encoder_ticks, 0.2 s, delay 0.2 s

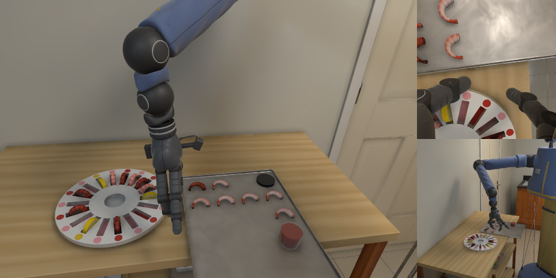R joints 88 24 -116 103 -67 1 51, 641 -73 90, -16 -2 -99, -44 89 6, 96, tips 0 -35 175, 15 124 157, -15 43 178. Torso joints 943. Base. Camera 343 381 567, 37 -79 -49, -89 -45 3
3054,2323,724,3222,1285,2063,2630,96,0,-35,175,15,124,157,-15,43,178,943,0,0,2048

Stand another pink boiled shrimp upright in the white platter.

2996,2427,758,3223,1255,2254,2825,96,0,-36,176,15,127,156,-15,43,178,944,0,0,2048
